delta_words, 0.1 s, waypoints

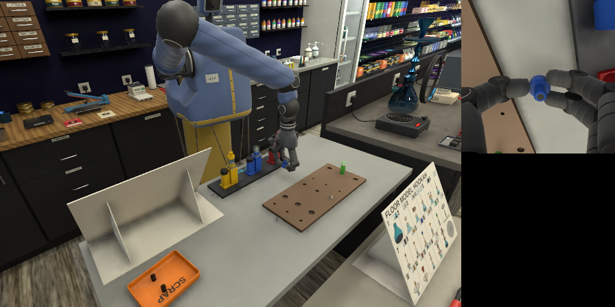R 203 581 925, 0 100 -1, -35 1 94, 17, tips 0 -21 158, 15 19 160, -15 19 160. Base. Camera 640, -3 48 88, 100 5 0

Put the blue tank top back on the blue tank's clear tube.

R up 40 ccw 34 close 14t500503498i500497499m500496499 B500500500
